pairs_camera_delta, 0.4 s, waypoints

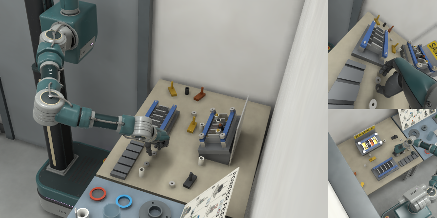R -39 162 1609, -5 78 62, 58 -49 65, 32, tips 15 23 124, 23 70 125, 6 70 126, -10 40 66, -22 39 60. Base. Camera 1170, 5 -78 -63

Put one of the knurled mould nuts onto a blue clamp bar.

position x=-1 y=+15 z=+12 grip=+1 thumb thumb_x=+0 thumb_y=+0 thumb_z=+0 index index_x=+0 index_y=+0 index_z=+0 middle middle_x=+0 middle_y=+0 middle_z=+0 ring ring_x=+0 ring_y=+1 ring_z=+0 little little_x=+0 little_y=+0 little_z=+0 | base forward=+0 left=+0 turn_left=+0.0
